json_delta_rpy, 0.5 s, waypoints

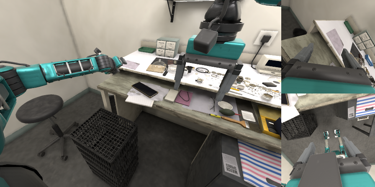R 409 28 1049, 0 0 -100, 0 -100 0, 94. L 620 469 943, 83 33 -45, 54 -68 50, 94. Camera 117 42 1219, 71 38 -59, 48 -88 0

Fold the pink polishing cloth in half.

{"right": {"position": {"x": -0.1, "y": 0.0, "z": -0.4}}, "left": {"position": {"x": 48.2, "y": -58.7, "z": 23.1}, "rotation": {"roll": 31.5, "pitch": 4.0, "yaw": -18.4}}}
